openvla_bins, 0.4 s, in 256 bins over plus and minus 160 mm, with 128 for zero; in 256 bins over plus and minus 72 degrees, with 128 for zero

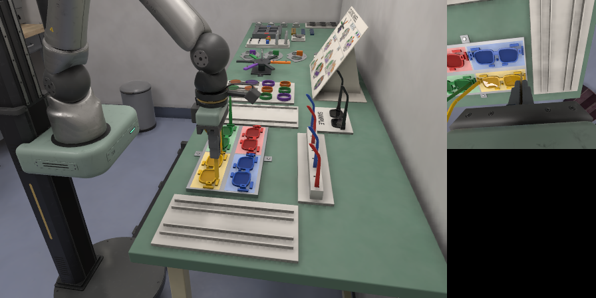R -19 6 790, 3 86 52, -19 51 -84, 3. Camera 522, -3 -86 -51

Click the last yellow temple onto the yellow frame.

113 131 132 128 127 130 1
